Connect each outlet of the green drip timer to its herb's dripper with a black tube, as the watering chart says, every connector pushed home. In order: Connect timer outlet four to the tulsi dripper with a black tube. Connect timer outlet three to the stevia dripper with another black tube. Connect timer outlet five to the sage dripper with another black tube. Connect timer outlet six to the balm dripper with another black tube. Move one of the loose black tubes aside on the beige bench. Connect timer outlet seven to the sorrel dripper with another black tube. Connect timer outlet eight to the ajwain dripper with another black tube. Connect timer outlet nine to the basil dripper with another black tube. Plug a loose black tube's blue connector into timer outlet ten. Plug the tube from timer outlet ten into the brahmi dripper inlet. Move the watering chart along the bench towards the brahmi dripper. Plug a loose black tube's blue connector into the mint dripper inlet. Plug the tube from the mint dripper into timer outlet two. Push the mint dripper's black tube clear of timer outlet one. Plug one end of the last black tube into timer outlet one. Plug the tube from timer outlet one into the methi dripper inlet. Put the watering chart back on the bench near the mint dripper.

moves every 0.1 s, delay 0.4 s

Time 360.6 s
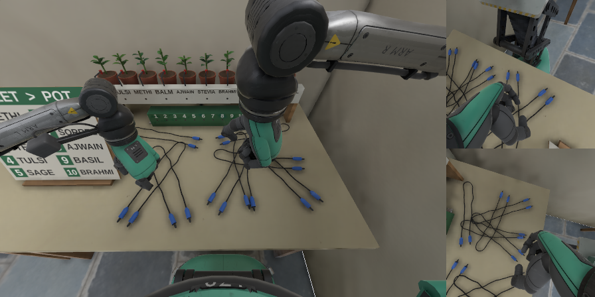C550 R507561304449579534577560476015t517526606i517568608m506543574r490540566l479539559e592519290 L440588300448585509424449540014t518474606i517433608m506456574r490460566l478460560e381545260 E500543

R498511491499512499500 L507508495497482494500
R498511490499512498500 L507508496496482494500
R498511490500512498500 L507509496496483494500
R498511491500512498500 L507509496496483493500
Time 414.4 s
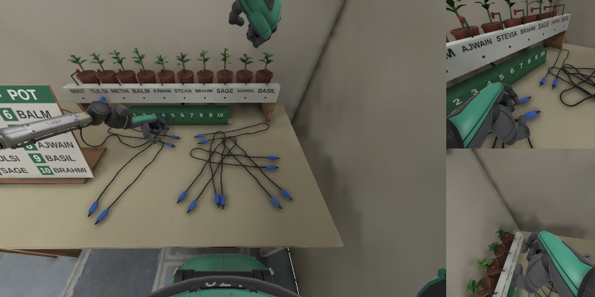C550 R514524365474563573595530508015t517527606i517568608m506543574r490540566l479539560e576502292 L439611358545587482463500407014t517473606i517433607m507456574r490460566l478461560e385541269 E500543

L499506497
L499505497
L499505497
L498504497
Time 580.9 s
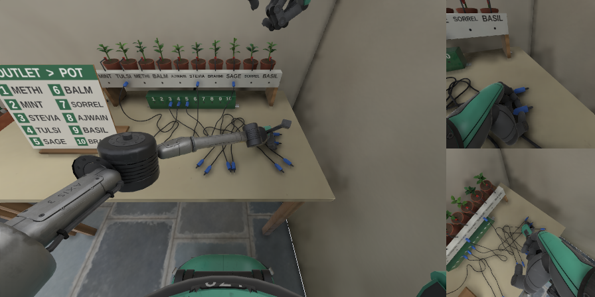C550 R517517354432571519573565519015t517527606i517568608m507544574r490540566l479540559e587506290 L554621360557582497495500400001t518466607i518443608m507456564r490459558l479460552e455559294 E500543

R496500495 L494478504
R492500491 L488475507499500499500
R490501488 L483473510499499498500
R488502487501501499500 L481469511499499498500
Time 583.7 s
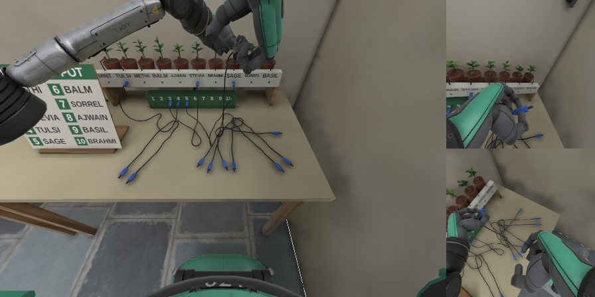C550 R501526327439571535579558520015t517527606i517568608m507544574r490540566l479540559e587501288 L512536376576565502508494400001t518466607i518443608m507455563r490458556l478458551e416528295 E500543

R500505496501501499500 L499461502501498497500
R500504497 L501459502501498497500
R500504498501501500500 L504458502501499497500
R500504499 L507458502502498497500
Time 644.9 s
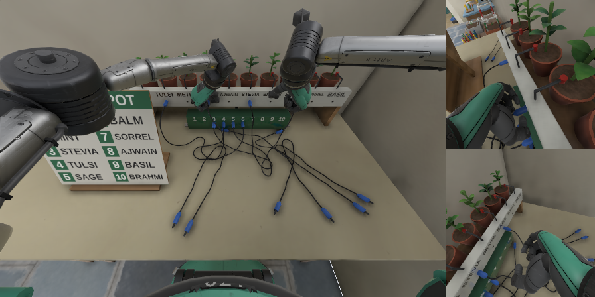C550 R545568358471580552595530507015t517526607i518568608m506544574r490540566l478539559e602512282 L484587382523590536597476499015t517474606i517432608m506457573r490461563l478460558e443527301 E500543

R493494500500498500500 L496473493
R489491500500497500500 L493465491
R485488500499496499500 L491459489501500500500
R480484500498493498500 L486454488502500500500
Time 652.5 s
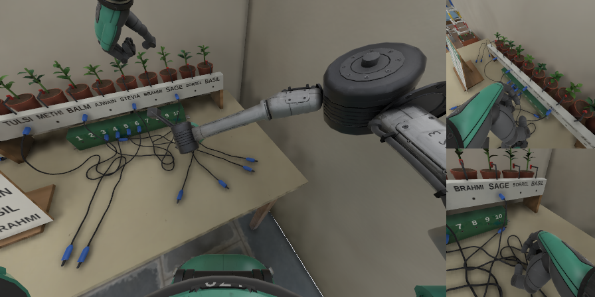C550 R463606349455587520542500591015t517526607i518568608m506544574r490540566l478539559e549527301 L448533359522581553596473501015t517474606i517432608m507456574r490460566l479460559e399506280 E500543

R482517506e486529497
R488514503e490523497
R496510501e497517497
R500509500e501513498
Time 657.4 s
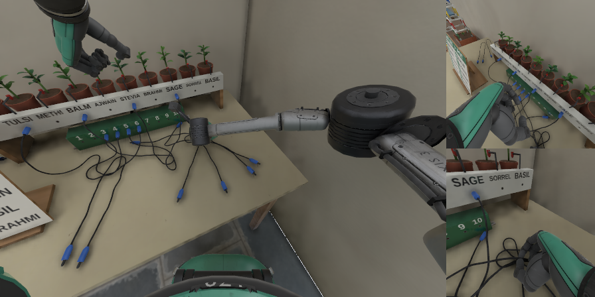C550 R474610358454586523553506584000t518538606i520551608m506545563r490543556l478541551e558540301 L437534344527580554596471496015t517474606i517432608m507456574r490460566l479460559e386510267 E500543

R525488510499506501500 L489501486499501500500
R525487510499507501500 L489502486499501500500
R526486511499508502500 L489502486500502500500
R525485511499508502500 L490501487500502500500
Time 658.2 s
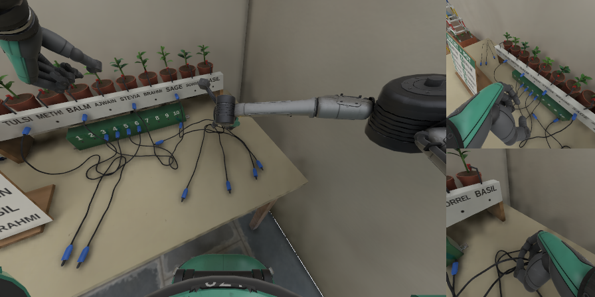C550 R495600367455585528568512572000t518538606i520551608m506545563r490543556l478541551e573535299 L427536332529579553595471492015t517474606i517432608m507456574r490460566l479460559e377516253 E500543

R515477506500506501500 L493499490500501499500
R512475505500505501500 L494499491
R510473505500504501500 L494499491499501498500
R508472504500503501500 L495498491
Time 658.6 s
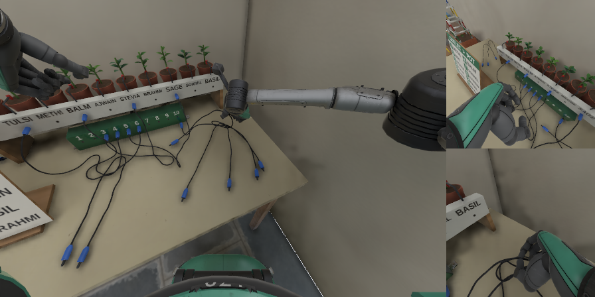C550 R504593371456584532575515565000t518538606i520551608m506545563r490543556l478541551e578532298 L423537327530580552595471491015t517474606i517432608m507456574r490460566l478460559e375519247 E500543

R504469502500503501500 L495497492500501498500
R502468501500503501500 L496497493500501498500
R501466501500503502500 L496497494499500498500
R501466500501503502500 L496496493
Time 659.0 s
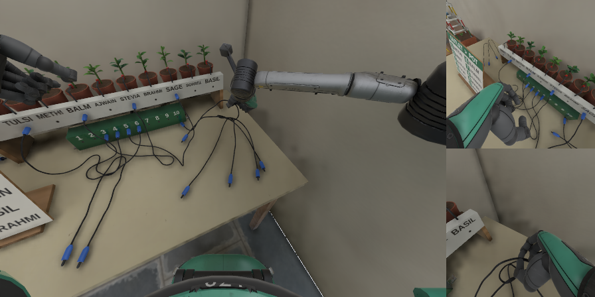C550 R509583373457583534579516559000t518538606i520551608m506545563r490543556l478541551e581528297 L421536323532579551594468489015t517474606i517432608m507456574r490460566l478460559e373522242 E500543

R501466500501503502500 L495495492499499499500
R501467500501503502500 L495494492
R501465500501503502500 L495494492500499499500
R501466500501503503500 L494494492499499499500
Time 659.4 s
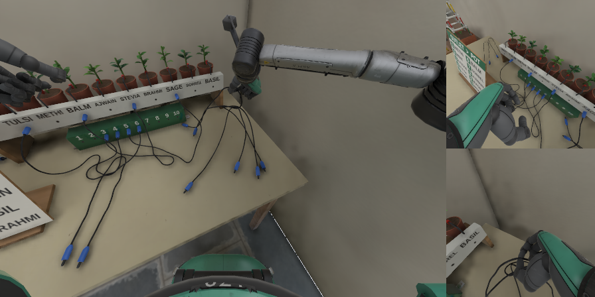C550 R510569374457582537581518556000t518538606i520551608m506545563r490543556l478541551e582523296 L419535320535579551593466489015t517474606i517432608m507456574r490460566l479460559e372523238 E500543

R501466500501503503500 L494494491499499500500
R502466500501503503500 L494494492499499501500
R501466500501503502500 L495494492499498501500
R502466499501503502500 L495494492499498501500
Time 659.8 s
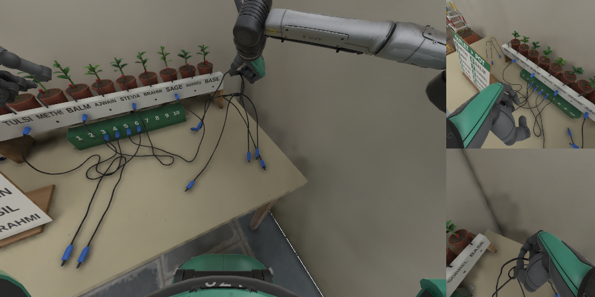C550 R511555374456580540583520552000t518538606i520551608m506545563r490543556l478541551e582517295 L417533316535579551593465490015t517474606i517432608m507456574r490460566l478460559e372524236 E500543

R501466499502502502500 L494494491499498501500
R502466499502501503500 L494494491499498502500
R502467499501501503500 L495495492499497502500
R503469499501501502500 L497496494500498502500
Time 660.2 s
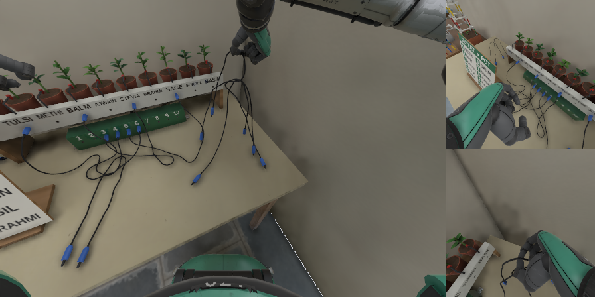C550 R511541375455578543584522549000t518538606i520551608m506545563r490543556l478541551e581512294 L415530313533580550594465493015t517474606i517432608m507456574r490460566l479460559e372525234 E500543

R501478500 L498497496500499502500
R501487500 L499498497
R501492500 L499499498499499501500
hold
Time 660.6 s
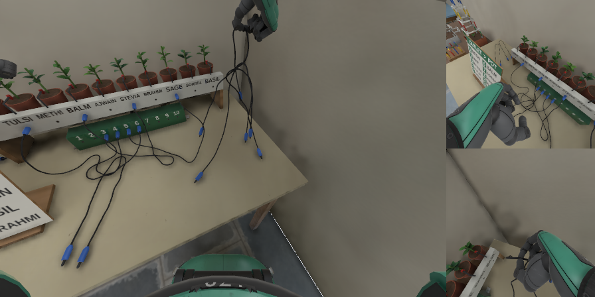C550 R512527374453575545585525547000t518538606i520551608m506545563r490543556l478541551e581508293 L412528310530581551595467497015t517474606i517432608m507456574r490460566l479460559e372525233 E500543

R500497500
hold
hold
hold
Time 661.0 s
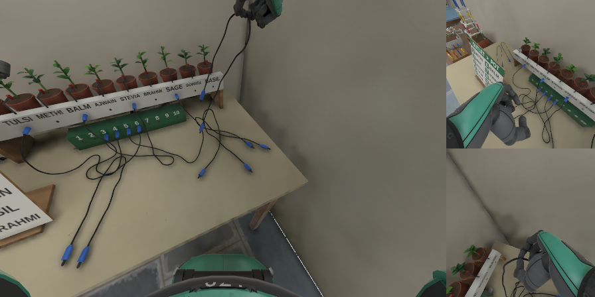C550 R512521374452575546585525547000t518538606i520551608m506545563r490543556l478541551e580505293 L412528308528582550595469498015t517474606i517432608m507456574r490460566l479460559e372525233 E500543

hold
hold
hold
hold
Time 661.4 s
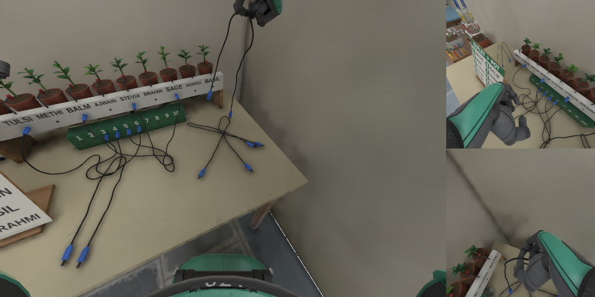C550 R512521375452575546585525547000t518538606i520551608m506545563r490543556l478541551e579505293 L412528308527582550595469498015t517474606i517432608m507456574r490460566l479460559e372525233 E500543

hold
hold
hold
hold
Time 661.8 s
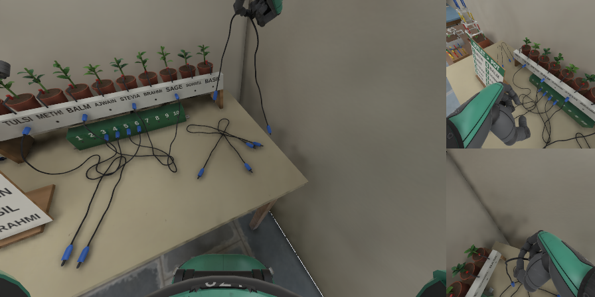C550 R512521375452575546585525547000t518538606i520551608m506545563r490543556l478541551e579505293 L412528308527582550595469498015t517474606i517432608m507456574r490460566l479460559e372525233 E500543

hold
hold
hold
hold
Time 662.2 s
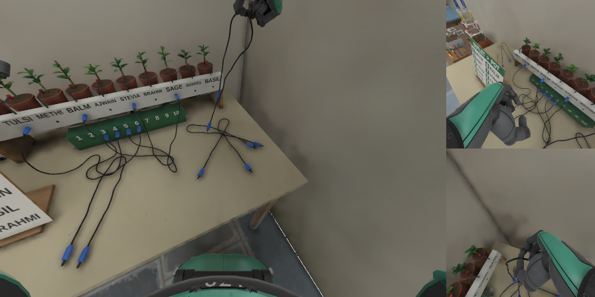C550 R512521375452575546585525547000t518538606i520551608m506545563r490543556l478541551e579505293 L412528308527582550595469498015t517474606i517432608m507456574r490460566l479460559e372525233 E500543

hold
hold
hold
hold
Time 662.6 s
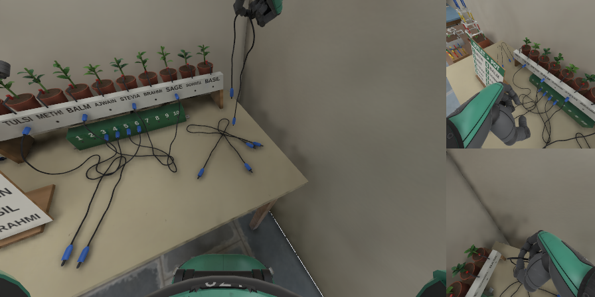C550 R512521375452575546585525547000t518538606i520551608m506545563r490543556l478541551e579505293 L412528308527582550595469498015t517474606i517432608m507456574r490460566l479460559e372525233 E500543

hold
hold
hold
hold
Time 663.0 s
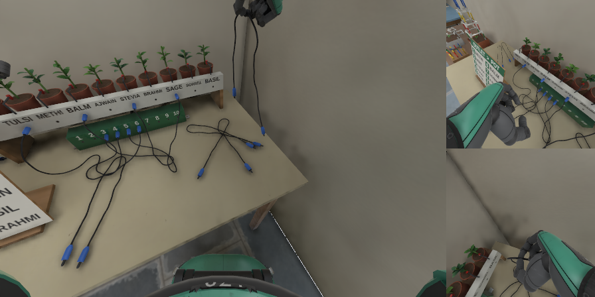C550 R512521375452575546585525547000t518538606i520551608m506545563r490543556l478541551e579505293 L412528308527582550595469498015t517474606i517432608m507456574r490460566l479460559e372525233 E500543

hold
hold
hold
hold
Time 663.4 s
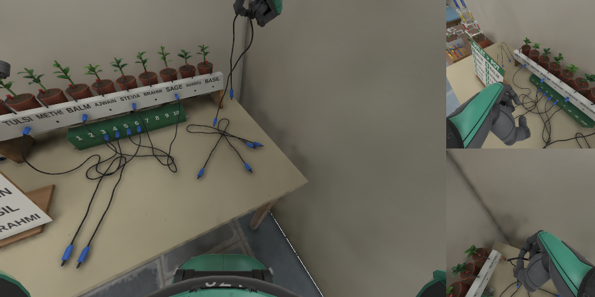C550 R512521375452575546585525547000t518538606i520551608m506545563r490543556l478541551e579505293 L412528308527582550595469498015t517474606i517432608m507456574r490460566l479460559e372525233 E500543

hold
hold
hold
hold
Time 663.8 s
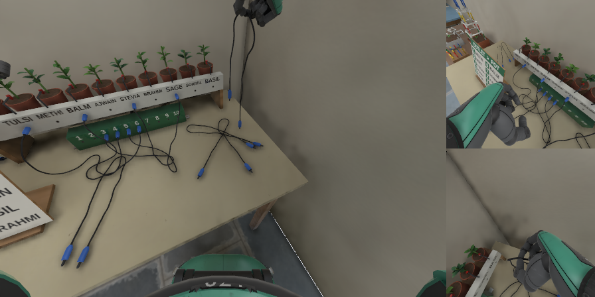C550 R512521375452575546585525547000t518538606i520551608m506545563r490543556l478541551e579505293 L412528308527582550595469498015t517474606i517432608m507456574r490460566l479460559e372525233 E500543

hold
hold
hold
hold
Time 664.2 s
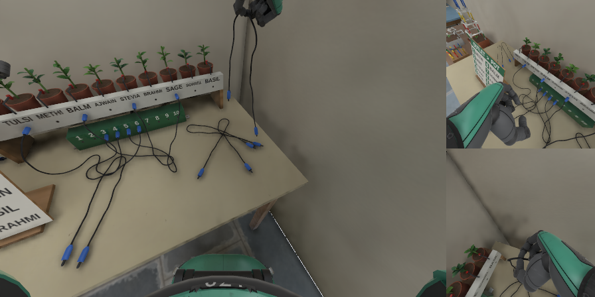C550 R512521375452575546585525547000t518538606i520551608m506545563r490543556l478541551e579505293 L412528308527582550595469498015t517474606i517432608m507456574r490460566l479460559e372525233 E500543

hold
hold
hold
hold
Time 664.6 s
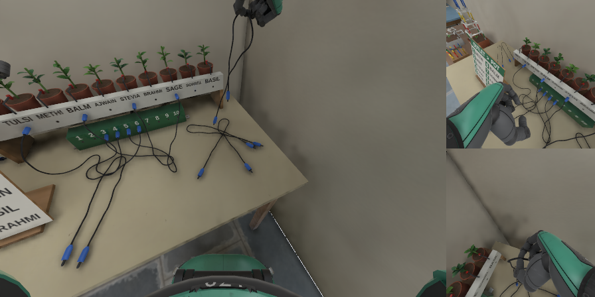C550 R512521375452575546585525547000t518538606i520551608m506545563r490543556l478541551e579505293 L412528308527582550595469498015t517474606i517432608m507456574r490460566l479460559e372525233 E500543

hold
hold
hold
hold
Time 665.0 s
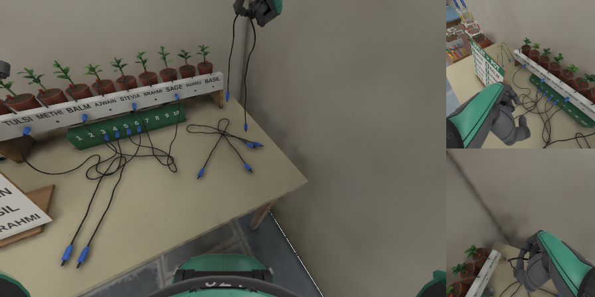C550 R512521375452575546585525547000t518538606i520551608m506545563r490543556l478541551e579505293 L412528308527582550595469498015t517474606i517432608m507456574r490460566l479460559e372525233 E500543

hold
hold
hold
hold
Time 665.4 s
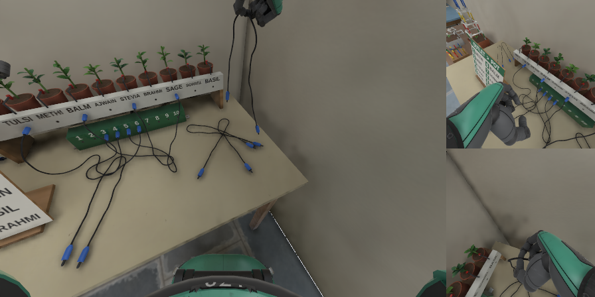C550 R512521375452575546585525547000t518538606i520551608m506545563r490543556l478541551e579505293 L412528308527582550595469498015t517474606i517432608m507456574r490460566l479460559e372525233 E500543

hold
hold
hold
hold
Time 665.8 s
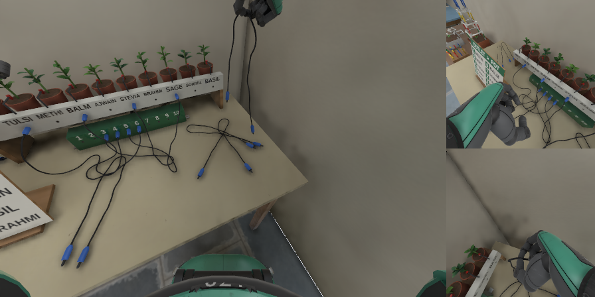C550 R512521375452575546585525547000t518538606i520551608m506545563r490543556l478541551e579505293 L412528308527582550595469498015t517474606i517432608m507456574r490460566l479460559e372525233 E500543

hold
hold
hold
hold
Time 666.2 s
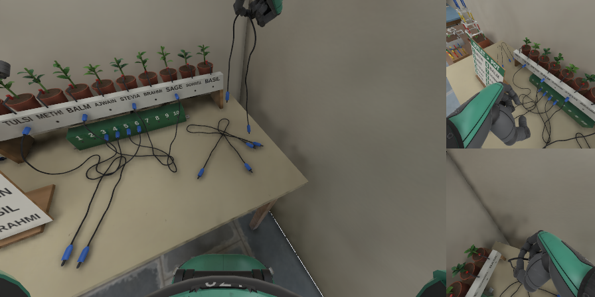C550 R512521375452575546585525547000t518538606i520551608m506545563r490543556l478541551e579505293 L412528308527582550595469498015t517474606i517432608m507456574r490460566l479460559e372525233 E500543

hold
hold
hold
hold
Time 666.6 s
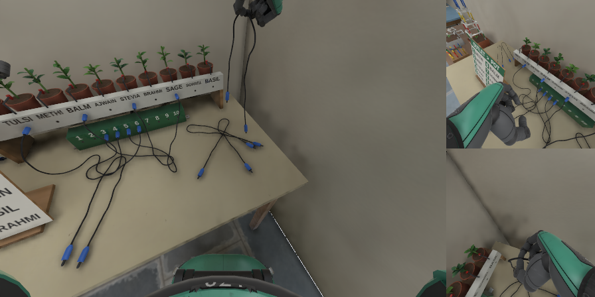C550 R512521375452575546585525547000t518538606i520551608m506545563r490543556l478541551e579505293 L412528308527582550595469498015t517474606i517432608m507456574r490460566l479460559e372525233 E500543

hold
hold
hold
hold
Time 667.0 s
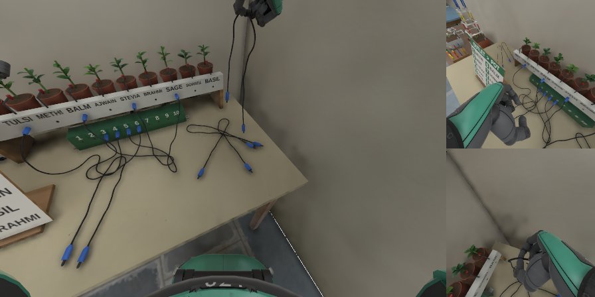C550 R512521375452575546585525547000t518538606i520551608m506545563r490543556l478541551e579505293 L412528308527582550595469498015t517474606i517432608m507456574r490460566l479460559e372525233 E500543

hold
hold
hold
hold
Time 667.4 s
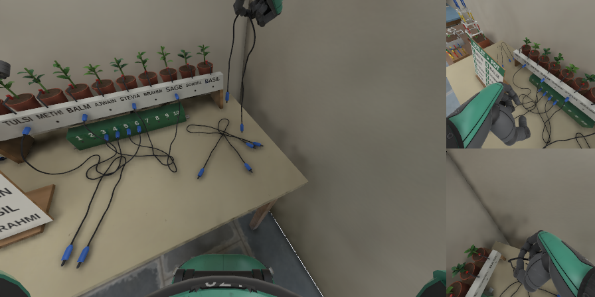C550 R512521375452575546585525547000t518538606i520551608m506545563r490543556l478541551e579505293 L412528308527582550595469498015t517474606i517432608m507456574r490460566l479460559e372525233 E500543

hold
hold
hold
hold
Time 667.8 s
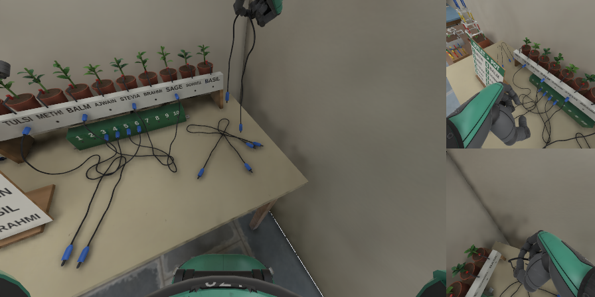C550 R512521375452575546585525547000t518538606i520551608m506545563r490543556l478541551e579505293 L412528308527582550595469498015t517474606i517432608m507456574r490460566l479460559e372525233 E500543

hold
hold
hold
hold
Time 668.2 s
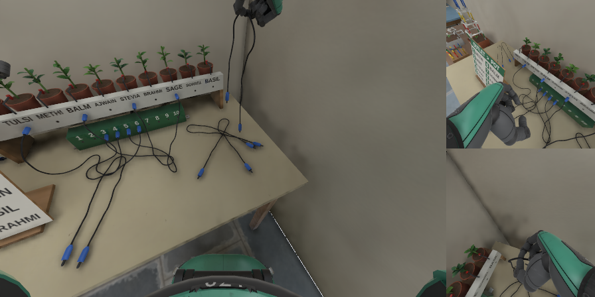C550 R512521375452575546585525547000t518538606i520551608m506545563r490543556l478541551e579505293 L412528308527582550595469498015t517474606i517432608m507456574r490460566l479460559e372525233 E500543

hold
hold
hold
hold
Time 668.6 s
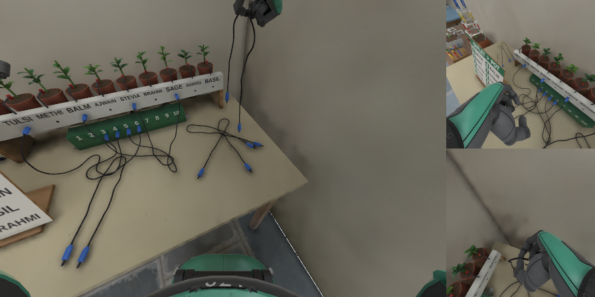C550 R512521375452575546585525547000t518538606i520551608m506545563r490543556l478541551e579505293 L412528308527582550595469498015t517474606i517432608m507456574r490460566l479460559e372525233 E500543

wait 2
R500500499 L501500502
R500500498500499500500 L503501504
R499499497500497500500 L504502507500501499500
R499499495499496500500 L505503510
R500498492499496499500 L507503512
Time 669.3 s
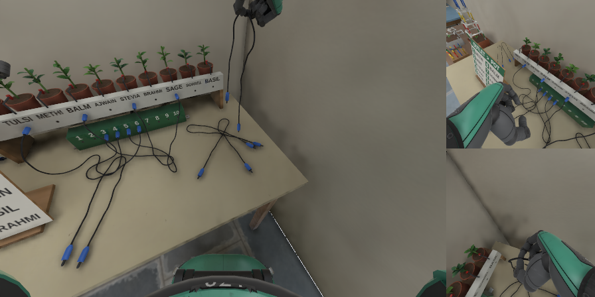C550 R512521375452575546585525547000t518538606i520551608m506545563r490543556l478541551e579505293 L412528308527582550595469498015t517474606i517432608m507456574r490460566l479460559e372525233 E500543

R500497490498495499500 L508503512501501499500
R499496487497494498500 L508503513
R499497484497494498500 L507502513501501499500
R500496481497494498500 L508502513501501499500
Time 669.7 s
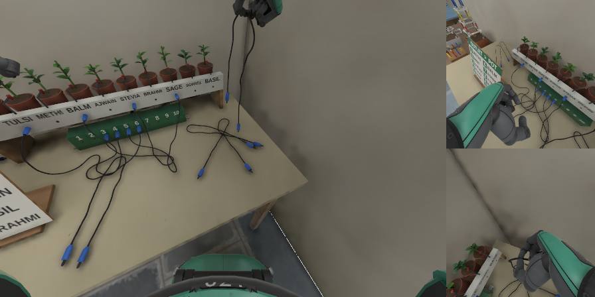C550 R512521373451575544583525550000t518538606i520551608m506545563r490543556l478541551e580505292 L413529311529582550595469497015t517474606i517432608m507456574r490460566l479460559e372524235 E500543

R500497478496494498500 L508502512501501499500
R500497475495494497500 L508503512501501499500
R501498472495495497500 L508503513501501499500
R499499470495496497500 L508502513501501499500
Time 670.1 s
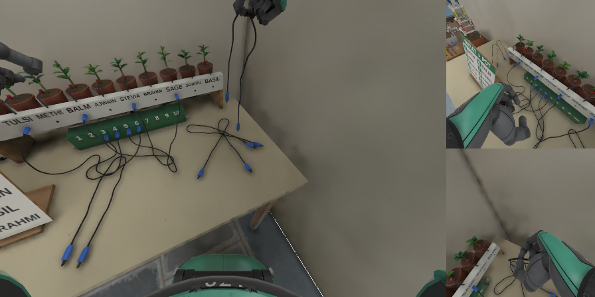C550 R512520368450578538579525556000t518538606i520551608m506545563r490543556l478541551e583504291 L416530317530581550594467496015t517474606i517432608m507456574r490460566l479460559e373522239 E500543

R497501468495496498500 L508502512501501499500
R495504467494496498500 L508502511
R494506466493497498500 L508502511500501499500
R492507465493498498500 L507501509
